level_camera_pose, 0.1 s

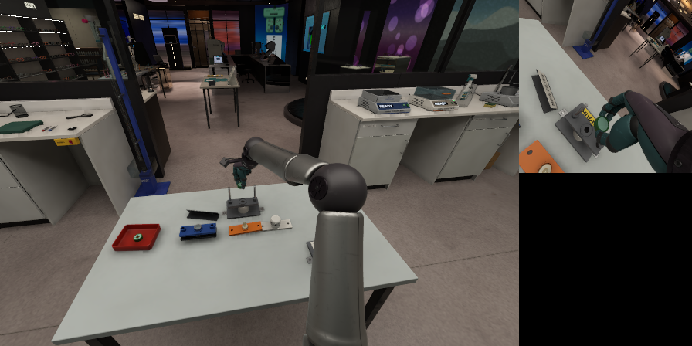R -75 508 700, 0 100 -1, -45 1 89, 24, tips 16 28 124, 24 67 125, 6 66 125, -10 43 56, -22 42 51. Base. Camera 672, 0 54 84, 100 0 0
R481627425500600499455501589024t500500500i500500500m500500500r500500500l500500500 B500500500

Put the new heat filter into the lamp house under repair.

R482638427500600500455500589009t501518494i499491498m500492497l501499501
